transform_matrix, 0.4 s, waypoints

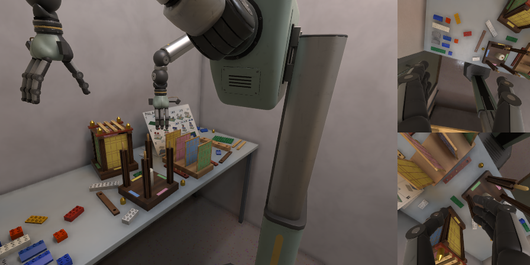R 503 -136 282, -6 6 -100, -66 75 9, 47, tips 0 -40 145, 23 26 147, 0 25 147, -23 26 147. L 503 313 497, 1 0 -100, 0 -100 0, 126, tips 0 76 145, 23 -74 147, 0 -74 147, -23 -74 147. Base. Camera -96 644 604, 42 -84 -34, -89 -46 4
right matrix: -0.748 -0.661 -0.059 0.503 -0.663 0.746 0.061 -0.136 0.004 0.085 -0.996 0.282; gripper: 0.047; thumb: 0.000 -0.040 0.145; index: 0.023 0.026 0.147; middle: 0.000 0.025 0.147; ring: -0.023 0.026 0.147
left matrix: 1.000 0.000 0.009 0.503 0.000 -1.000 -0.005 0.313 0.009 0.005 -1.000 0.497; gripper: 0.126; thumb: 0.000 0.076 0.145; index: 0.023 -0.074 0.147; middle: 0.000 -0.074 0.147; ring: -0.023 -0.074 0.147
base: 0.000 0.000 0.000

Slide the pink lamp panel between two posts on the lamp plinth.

right matrix: -0.516 -0.853 -0.077 0.489 -0.856 0.514 0.043 -0.206 0.003 0.088 -0.996 0.263; gripper: 0.029; thumb: 0.000 -0.025 0.143; index: 0.023 0.019 0.146; middle: 0.000 0.019 0.146; ring: -0.023 0.019 0.146
left matrix: 1.000 0.000 0.009 0.503 0.000 -1.000 -0.004 0.313 0.009 0.004 -1.000 0.497
